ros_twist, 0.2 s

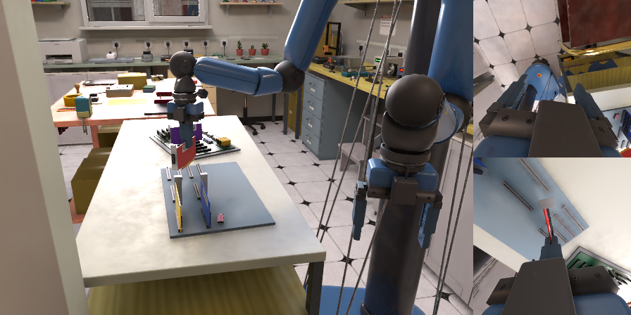R 514 -262 117, 0 1 -100, 73 -68 0, 1. L 354 364 134, 1 1 -100, 81 -59 1, 94. Base. Camera 797 744 477, -37 -85 -37, -92 40 0

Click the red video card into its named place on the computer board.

right_twist: {linear: {x: -0.090, y: -0.174, z: 0.003}, angular: {x: -0.04, y: 0.03, z: -0.71}}
right_gripper: {position: 0.000}
left_twist: {linear: {x: 0.000, y: 0.000, z: 0.000}, angular: {x: 0.00, y: 0.00, z: 0.00}}
left_gripper: {position: 0.094}
cmd_vel: {linear: {x: 0.000, y: 0.000}, angular: {z: 0.00}}
